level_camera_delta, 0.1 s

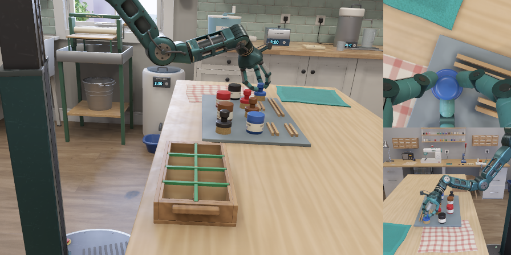R 276 300 1281, 46 87 14, -16 24 -96, 25, tips 0 -21 153, 18 10 153, -18 10 153. Base. Camera 1251, 2 35 93, 100 -4 0

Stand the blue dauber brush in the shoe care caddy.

R500500500500500500483t500511496i486491493m512493493
